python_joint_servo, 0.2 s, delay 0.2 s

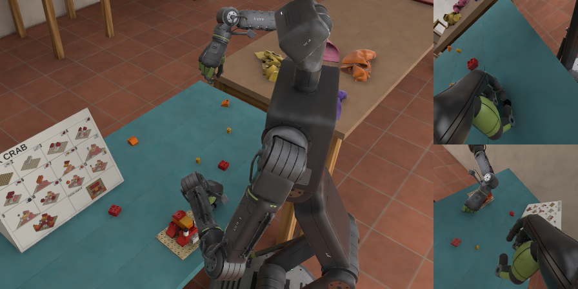R joints 68 88 -55 122 -60 73 138, 331 -289 335, 0 -1 -100, 26 97 -1, 14, tips 17 26 106, 17 67 108, 7 43 74, -10 40 66, -21 39 59. L joints 17 24 -58 105 56 -69 -52, 252 -11 -2, 0 0 -100, 29 96 0, 3, tips 18 -33 106, 18 -59 108, 7 -44 67, -10 -40 59, -21 -41 54. Torso joints 476. Base. Camera 29 981 1164, 17 -74 -65, -97 -25 4
right.servo_j([1.182, 1.542, -0.967, 2.131, -1.048, 1.270, 2.400])
right.gripper.move(0.014)
right.move_thumb(0.017, 0.026, 0.106)
right.move_index(0.017, 0.067, 0.108)
right.move_middle(0.007, 0.043, 0.074)
right.move_ring(-0.010, 0.040, 0.066)
right.move_little(-0.021, 0.039, 0.059)
left.servo_j([0.296, 0.420, -1.015, 1.836, 0.973, -1.204, -0.914])
left.gripper.move(0.003)
left.move_thumb(0.018, -0.033, 0.106)
left.move_index(0.018, -0.059, 0.108)
left.move_middle(0.007, -0.044, 0.067)
left.move_ring(-0.010, -0.040, 0.059)
left.move_little(-0.021, -0.041, 0.054)
torso.move(0.476)
base.move(0.000, 0.000, 0.000)

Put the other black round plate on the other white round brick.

right.servo_j([1.183, 1.542, -0.967, 2.132, -1.048, 1.270, 2.401])
right.move_ring(-0.010, 0.041, 0.065)
left.servo_j([0.331, 0.455, -0.981, 1.976, 0.996, -1.293, -0.804])
left.gripper.move(0.000)
left.move_thumb(0.018, -0.036, 0.105)
left.move_index(0.019, -0.054, 0.106)
left.move_middle(0.007, -0.044, 0.064)
left.move_ring(-0.010, -0.041, 0.058)
left.move_little(-0.021, -0.041, 0.052)
